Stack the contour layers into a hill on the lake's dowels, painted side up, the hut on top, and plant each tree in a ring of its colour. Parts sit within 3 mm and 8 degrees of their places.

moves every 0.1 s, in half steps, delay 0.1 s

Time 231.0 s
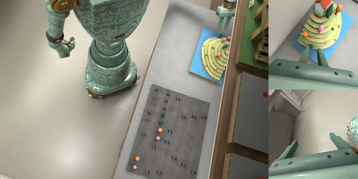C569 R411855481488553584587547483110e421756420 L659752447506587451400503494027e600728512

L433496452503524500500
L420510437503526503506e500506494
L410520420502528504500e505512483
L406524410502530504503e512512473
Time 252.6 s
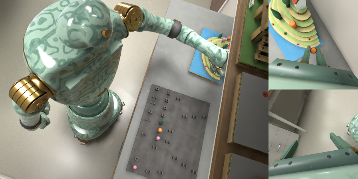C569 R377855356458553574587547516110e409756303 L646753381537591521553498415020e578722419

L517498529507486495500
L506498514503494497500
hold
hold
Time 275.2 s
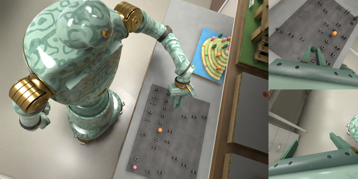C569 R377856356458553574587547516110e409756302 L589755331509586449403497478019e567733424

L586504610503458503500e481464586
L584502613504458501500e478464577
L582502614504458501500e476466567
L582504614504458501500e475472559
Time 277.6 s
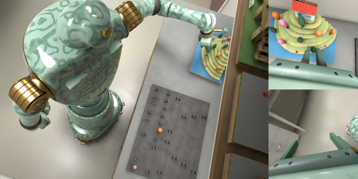C569 R377855356458553574587547516110e409756303 L638756411544588483461502408019e552723453

L506522500501500499500
L501520499501500499500
L500516500
L500514500
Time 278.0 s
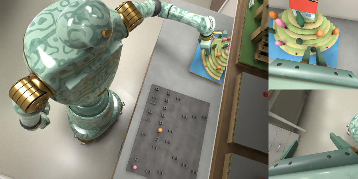C569 R377855356458553574587547516110e409756303 L638760410545588484461503408019e551724452

L500516500
L500514500
L500510500
L500504500
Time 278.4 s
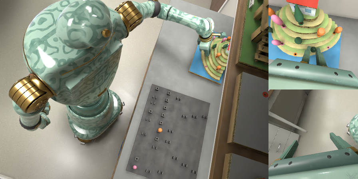C569 R377855356458553574587547516110e409756303 L638763410545588484461503408019e550726452

hold
hold
L500500500500500500507
hold
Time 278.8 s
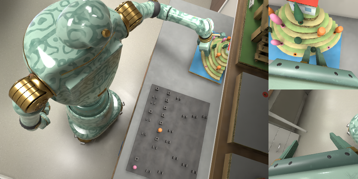C569 R377855356458553574587547516110e409756303 L638763410545588484461503408026e550726452

L500500500
hold
L499494501
L496486502
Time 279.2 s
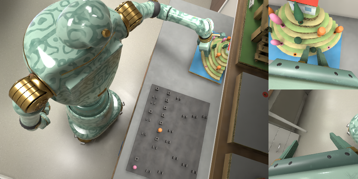C569 R377855356458553574587547516110e409756303 L638763411545588484461503408026e550726452

L490472502
L485458505
L482452502501502501500
L481456494503504500500
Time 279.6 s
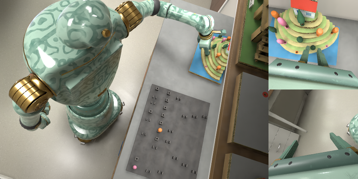C569 R377855356458553574587547516110e409756303 L635754411545588484460503408026e550723454

L479466475501508499500
L475478453499514499500
L466488428497520500500e508500494
L459498403494524500500e517502488
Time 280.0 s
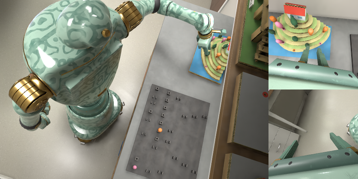C569 R377856356458553574587547516110e409756303 L631750402544587479453503412026e551721455

L453506389494528500503e522502485
L447512380493530502500e526502481
L443514376492530503504e527506473
L436516375492530503500e528512466
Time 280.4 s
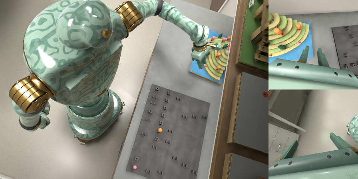C569 R377856356458553574587547516110e409756303 L620752378538587467436499423033e556721451

L431516377492532503503e527522459
L429514380490532502500e524530451
L429512380490530502500e522538441
L427508381492530503500e521542430
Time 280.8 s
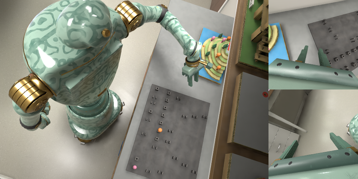C569 R377855356458553574587547516110e409756303 L605755352528585455421494439036e562727440

L427506381493530502500e518544419
L426506383494530500500e515544410
L426506383496530502500e512542402
L426504383497528503500e507538395
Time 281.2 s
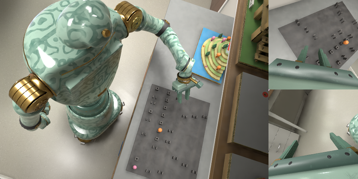C569 R377856356458553574587547516110e409756302 L590757328516584447410491458036e565736422

L425502384499528501500e501530390
L420502386500526500500e497524388
L422502390501526499500e493516390
L422502390503526497500e487510387
